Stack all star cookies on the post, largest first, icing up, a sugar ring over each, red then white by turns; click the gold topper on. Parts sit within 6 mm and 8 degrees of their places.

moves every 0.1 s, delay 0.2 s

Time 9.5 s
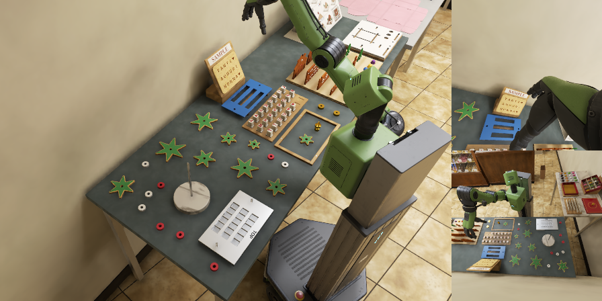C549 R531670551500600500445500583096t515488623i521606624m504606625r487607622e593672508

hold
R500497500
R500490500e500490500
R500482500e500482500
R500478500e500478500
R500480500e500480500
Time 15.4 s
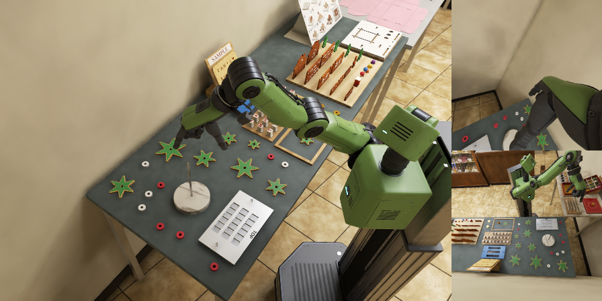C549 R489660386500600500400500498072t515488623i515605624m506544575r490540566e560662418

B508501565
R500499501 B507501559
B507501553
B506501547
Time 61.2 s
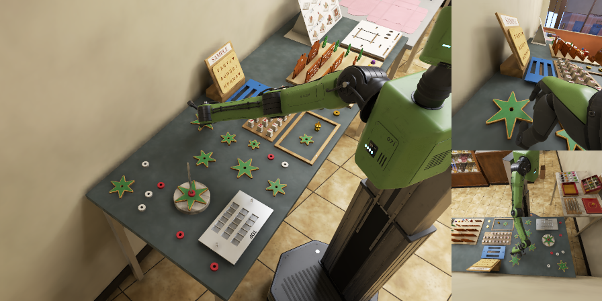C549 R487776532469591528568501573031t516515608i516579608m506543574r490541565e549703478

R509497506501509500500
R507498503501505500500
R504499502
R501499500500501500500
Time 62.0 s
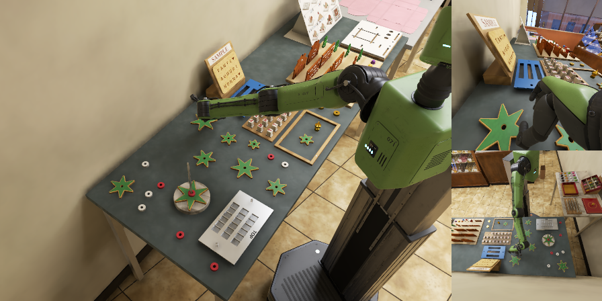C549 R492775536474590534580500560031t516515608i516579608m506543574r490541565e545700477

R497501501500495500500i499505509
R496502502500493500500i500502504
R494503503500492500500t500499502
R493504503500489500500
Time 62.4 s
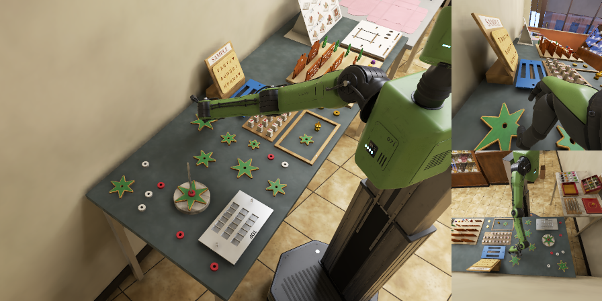C549 R491775536473590533577500564040t515509616i515585618m506543574r490541565e546701477

R492505504500487500500
R492507504500486500500
R493508503500485500500
R495511502500484500500
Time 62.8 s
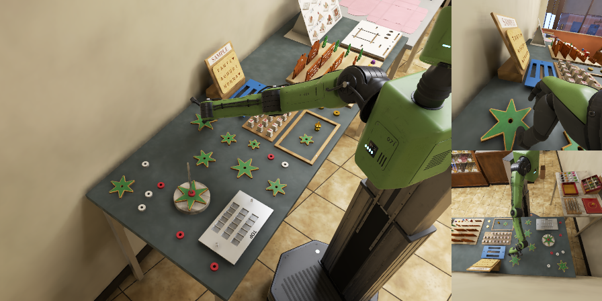C549 R488777538468591528565500576040t515509617i515585618m506543574r490541565e548702479

R497513502500484500500
R499512501500486500500
R501510501500489500500
R500508500500491501500
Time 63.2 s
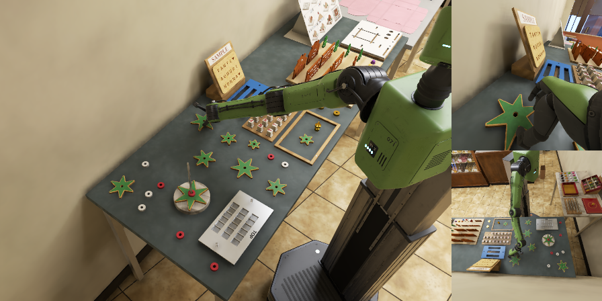C549 R486782539463591519546500589040t515509617i515585618m506543574r490541565e552704480

R500506500500493501500
R500504500500496500500
R500502500500498500500
R500501499500499500500
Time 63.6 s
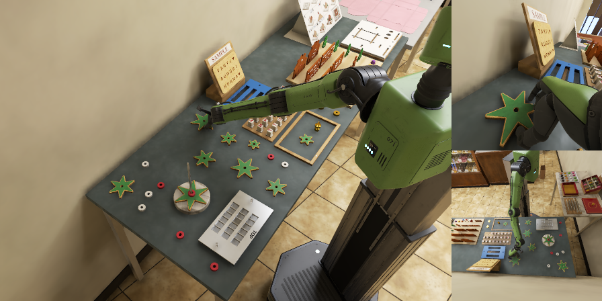C549 R486785539460590515535500594040t515509617i515585618m506543574r490541565e555705482

hold
R500500500
hold
hold
R500502500500496500500t500502496i500496493
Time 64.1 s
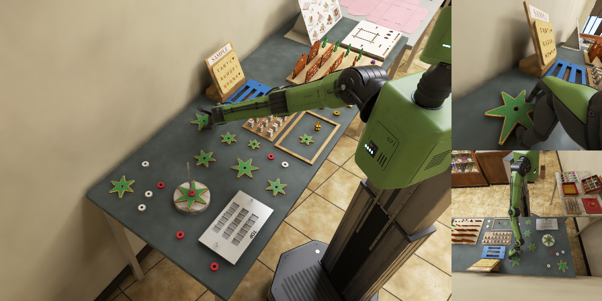C549 R486786538460590514534500594040t515509617i515585618m506543574r490541565e555705482

R499505501500491500500t501511489i501489490
R499507502500490500500t501512490i502489491
R499507502500491500500t501508495i501494498
R499504500500494500500t499498504i500499502
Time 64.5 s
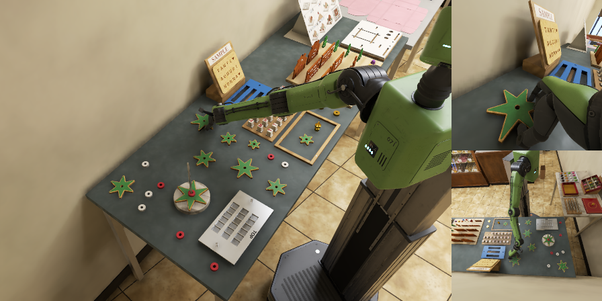C549 R486787539459590511526500597031t516515611i515579610m506543574r490541565e556705482

Rt499500505i500496502m500500497r500500498
R500503499t499503503i501493500r500500497
Rm500500497
R500504499t499506500i501491497m500500497r500500497
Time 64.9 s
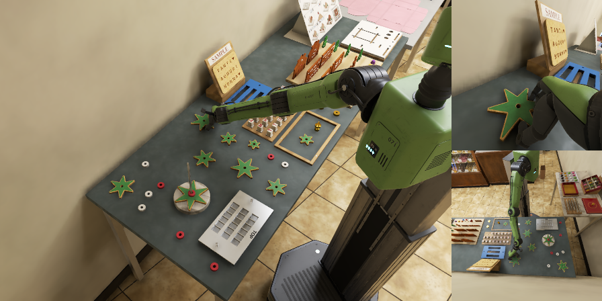C549 R485788539458590508519500598031t517516611i516579611m506544572r490541564e556705482

R500501500501501498500t499512498i502485494m500500497r500500497
R500496500502502496500t500516498i503482493m500500497
R500488498503504494500m500500497r500500497
R499479495504506493500t500517497m500500497
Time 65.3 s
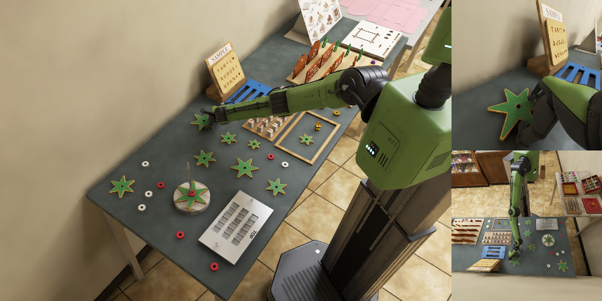C549 R485788539459591509519499598030t517516610i516577610m506544569r490541560e556705482

R498472487505505492500t501518496i502484494m500500497r500501497
R498468478505503490500m500500497
R497465471505499490500
R496464465505494492500m500501498r500501499
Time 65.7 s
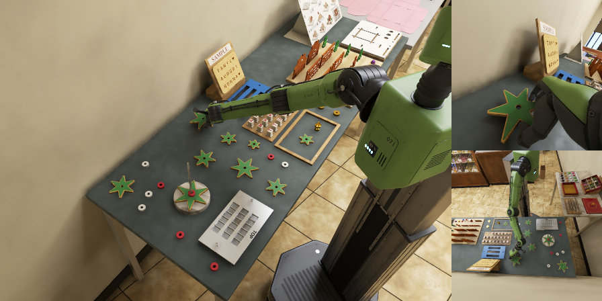C549 R485779535470594516525491596029t515516611i516577609m506544565r490541557e557705484

R496464461504490494500
R496463459504487495500
R496462458503486496500
R496463456502486497500
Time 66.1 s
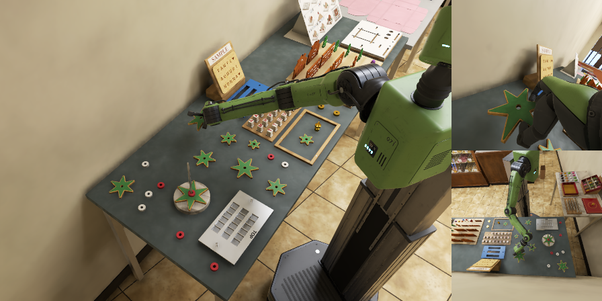C549 R484763520479595521514482597030t515516611i516577609m506545563r490542556e562704488

R495464456501486498500
R495465456501485499500
R496466455500485500500
R496467455499485501500
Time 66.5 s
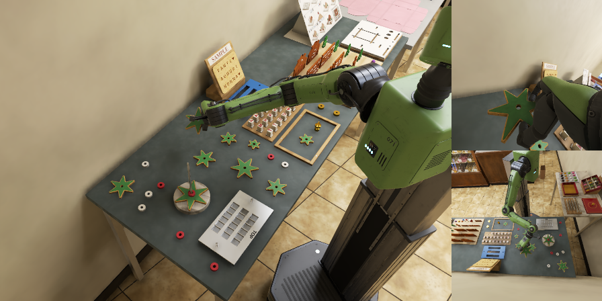C549 R482745499478596519490478597030t515516611i516577609m506545563r490542556e565701492

R496468454498485502500
R496470453497485503500
R496474451495485503500t503517496r499501500
R496478450494485504500
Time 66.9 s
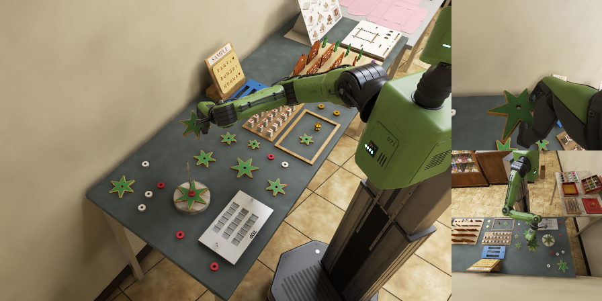C549 R481733482473595513471479594030t515516611i516577609m506545563r490542556e565701492

R496485448492485505500
R496493447490485504500
R496501450489488503500
R496505456489490502500
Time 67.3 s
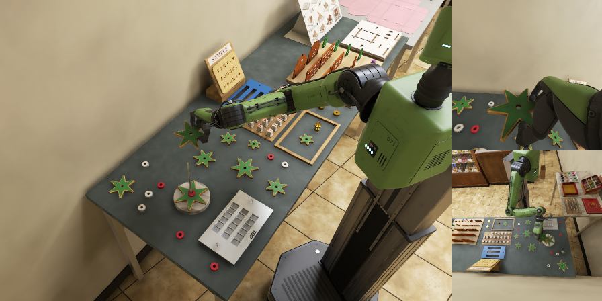C549 R480725460466594496452486587030t517516611i516576609m506545563r489543556e563706486

R497507464491493501500
R498507473493495500500
R498505482495497500500
R499503488497498500500
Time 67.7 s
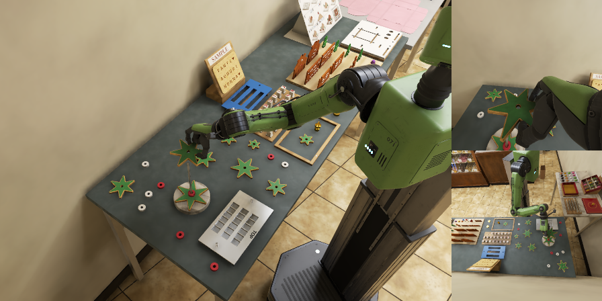C549 R478726442465591479441497581030t517516611i516576609m506545563r489543556e563714475

hold
hold
hold
R499502500
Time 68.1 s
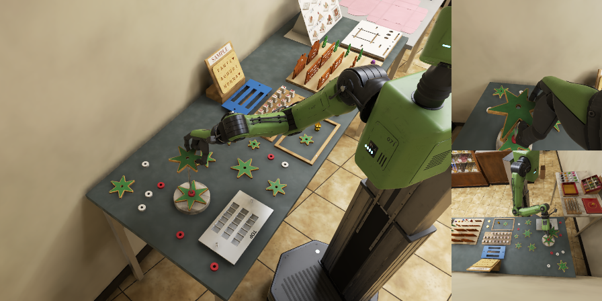C549 R478728437466591474439500579030t517516611i516576609m506545563r489543556e563717470

R499504500
R500505500500499500500
R500506500
R500507500500499500500
R500507500500499500500
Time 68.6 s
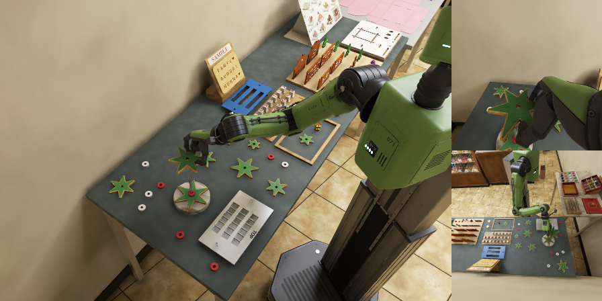C549 R478729437466590474439500579030t517516611i516576609m506545563r489543556e564717471

R500508500500499500500
R500510500500498500500
R500514500500497500500
R500517500500497500500
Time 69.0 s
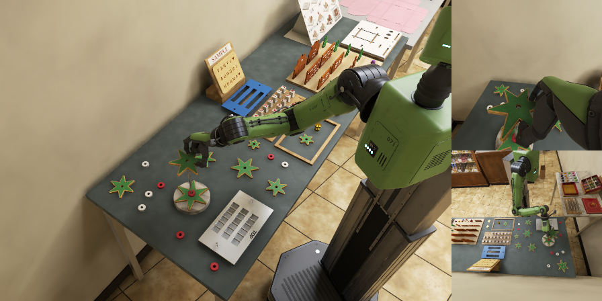C549 R477732438467591473437500578030t517516611i516576609m506545563r489543556e565718471

R500523500500496500500
R499529501500495500500
R499535501500493500500
R499537501500493501500
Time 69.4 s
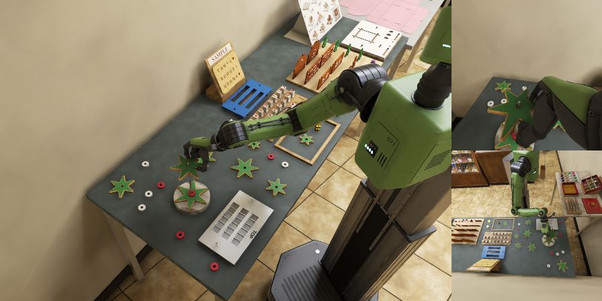C549 R477740438468591472434500575030t517516611i516577609m506545563r489543556e569719472

R500537501500493501500
R500536501500493500500
R499532500500494500500
R499526500500496500500
